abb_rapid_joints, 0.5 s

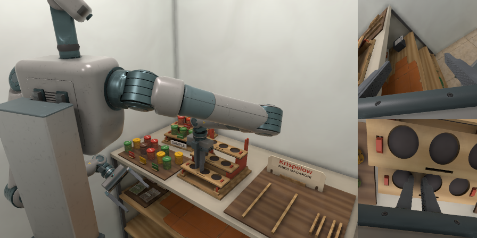R joints 57 61 -89 123 -119 76 87, 429 -317 949, -1 0 -100, -36 -93 0, 17. L joints -24 2 -16 111 -121 83 -123, 209 -79 869, -15 -88 -44, -78 38 -50, 128. Torso joints 919. Base. Camera -537 -611 1629, 85 35 -38, 37 -93 -2
T_ROB_R: MoveAbsJ [57.4,60.8,-89.4,123.0,-118.9,76.2,87.1], vmax, fine, tool0;
T_ROB_R: g_MoveTo 16.7;
T_ROB_L: MoveAbsJ [-23.9,1.9,-16.2,111.2,-120.9,83.4,-123.4], vmax, fine, tool0;
T_ROB_L: g_MoveTo 128.0;
Set_torso [918.6];
Set_base [0.0,0.0,0.0];

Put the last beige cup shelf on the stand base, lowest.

T_ROB_R: MoveAbsJ [57.1,60.6,-89.5,122.6,-119.1,75.9,87.0], vmax, fine, tool0;
T_ROB_R: g_MoveTo 32.7;
Set_base [0.1,0.1,0.0];
